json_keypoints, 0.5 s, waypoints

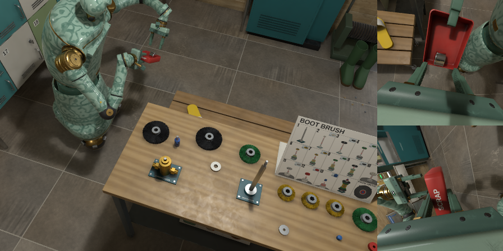R 441 86 754, 24 81 -54, -14 -52 -84, 34. L 481 212 755, -14 -54 -83, -96 27 -1, 62. Base. Camera 919 -1210 1994, -7 57 -82, 98 21 6
{"right": {"points": [412.8, -10.4, 818.7, 445.1, 100.6, 776.5, 437.5, 72.3, 731.1]}, "left": {"points": [497.9, 277.0, 854.6, 441.5, 223.2, 754.6, 520.3, 201.3, 755.4]}, "base": [0.0, 0.0, 0.000]}

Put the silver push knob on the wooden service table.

{"right": {"points": [411.8, -9.7, 944.0, 442.3, 99.2, 898.2, 436.3, 75.9, 860.5]}, "left": {"points": [497.7, 277.4, 980.0, 441.3, 223.7, 880.0, 520.1, 201.8, 880.8]}, "base": [-0.1, 0.0, 0.000]}
